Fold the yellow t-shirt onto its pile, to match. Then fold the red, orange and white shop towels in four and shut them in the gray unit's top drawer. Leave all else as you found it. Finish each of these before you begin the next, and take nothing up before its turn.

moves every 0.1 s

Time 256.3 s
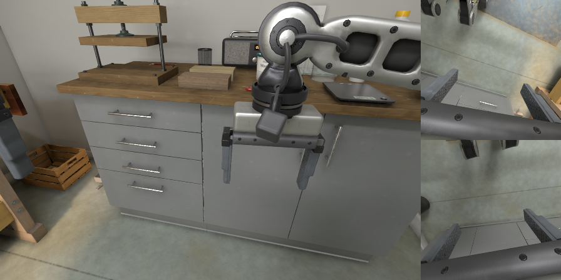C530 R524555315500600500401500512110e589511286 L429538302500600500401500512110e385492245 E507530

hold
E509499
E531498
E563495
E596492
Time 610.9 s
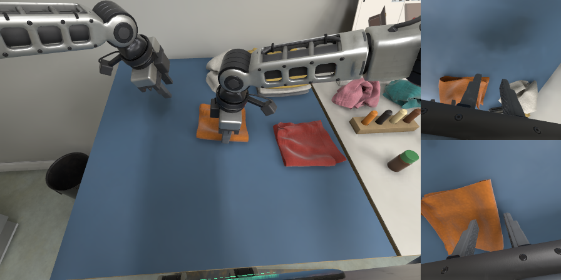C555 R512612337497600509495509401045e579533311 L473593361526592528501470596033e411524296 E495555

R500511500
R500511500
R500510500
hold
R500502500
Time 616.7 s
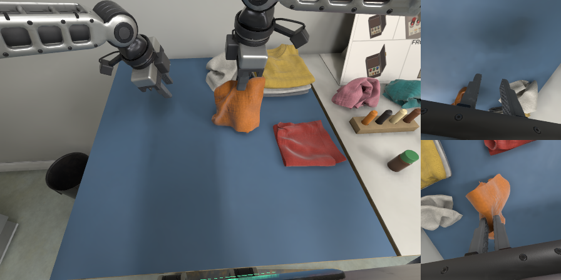C555 R520579349497599514502514401010e585517309 L473593361526592528501470596033e411524296 E495555

hold
hold
hold
hold
hold
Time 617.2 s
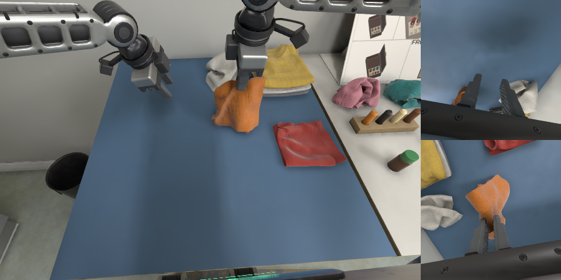C555 R520579349497599514502514401010e585517309 L473593361526592528501470596033e411524296 E495555

hold
hold
hold
hold
R510497502
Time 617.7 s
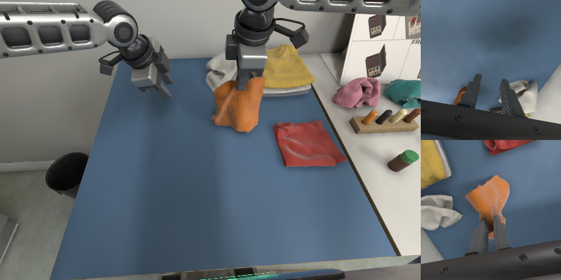C555 R520579349497599514502514401010e585517309 L473593361526592528501470596033e411524296 E495555

R519494504501500499500
R524493505e516495492
R523493505501499499500e515495492
R523494505501499499500e514495492
R524494504
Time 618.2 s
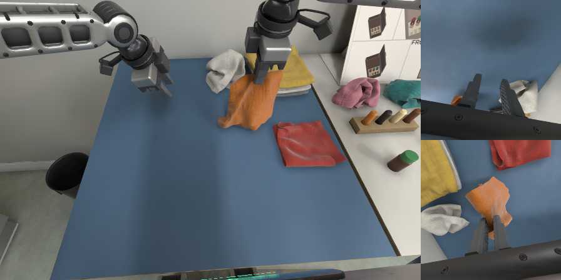C555 R531576351498599515503515401010e593515305 L473593361526592528501470596033e411524296 E495555

R526496503501499499500
R529499503
R531501503
R531501503500499500500
R530500503
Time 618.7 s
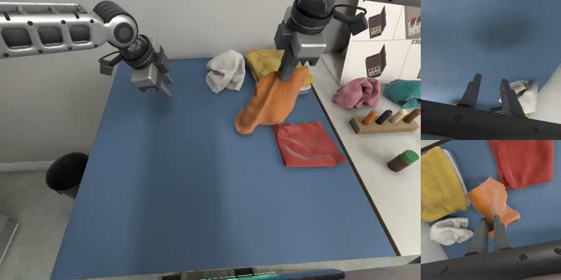C555 R546575353499599516505516401010e603516298 L473593361526592528501470596033e411524296 E495555

R530500503501499500500
R531501503501499499500
R530501502
R522503502501499500500e511500489
R514505501
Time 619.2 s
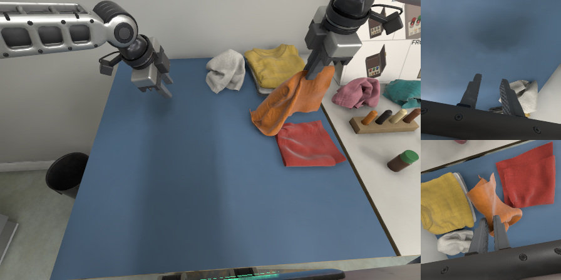C555 R561576354499598518507518402010e611517291 L473593361526592528501470596033e411524296 E495555

R511505500
R511506500
R511506500501500500500
R510506499
R506507497502500500500
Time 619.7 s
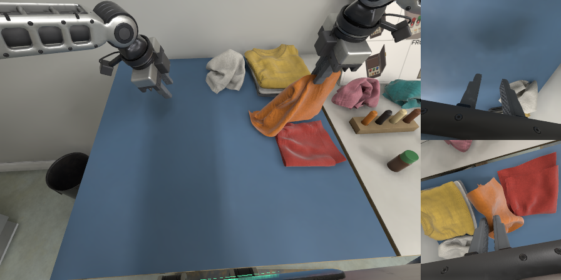C555 R567579354499598519507519402010e614519288 L473593361526592528501470596033e411524296 E495555

R502508495502500500500
R500508493502500500500
R500508493502500500500
R500509493502500501500
R501509493503500501500
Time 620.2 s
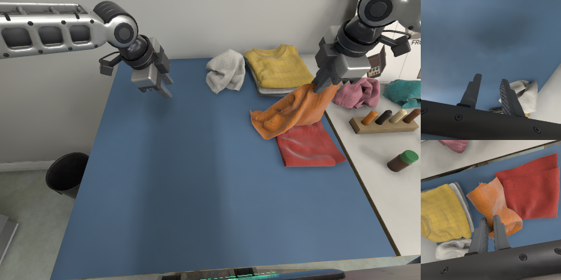C555 R568584351498597523507523403010e616521285 L473593361526592528501470596033e411524296 E495555

R501511491504500500500
R501512488506500500500
R501513486506500500500
R501513486506500501500
R501514486506500501500
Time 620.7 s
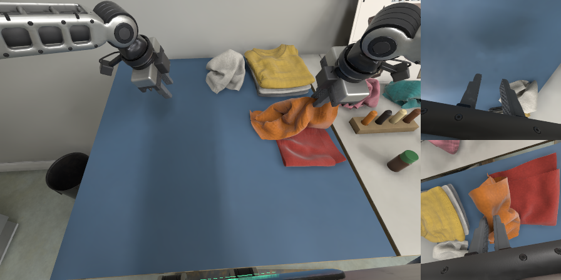C555 R568590345498595532507532406010e621523278 L473593361526592528501470596033e411524296 E495555

R501513486507500500500
R501513486507500500500
R501513487506500501500
R501513486506500501500
R501512486506500500500
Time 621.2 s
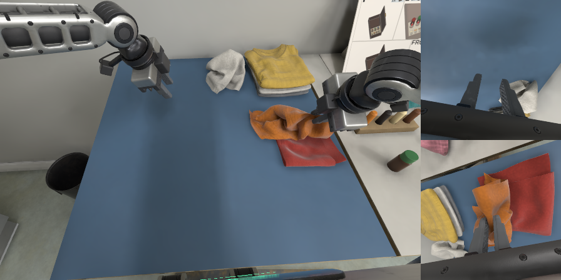C555 R569597337497590543506543410010e625527271 L473593361526592528501470596033e411524296 E495555

R501511487507500500500
R501512487506500501500
R501512486506500501500
R501511486506500500500
R501511487507500500500
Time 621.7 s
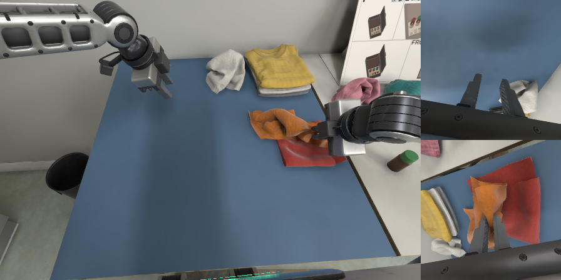C555 R569603330496584554506554416010e627529264 L473593361526592528501470596033e411524296 E495555

R501512487507500501500
R501510488506500501500
R501508490505500500500
R500508491504500500500
R501508491504500500500
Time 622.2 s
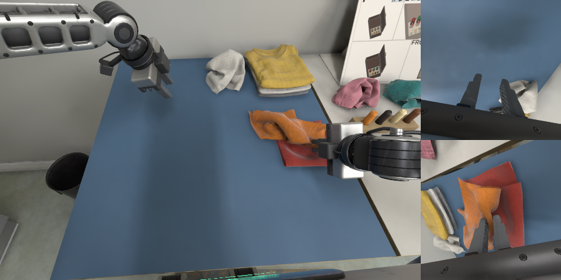C555 R570608324496578562505562422010e628531260 L473593361526592528501470596033e411524296 E495555

R501508491505500500500
R501507491505500500500
R500504494
hold
hold
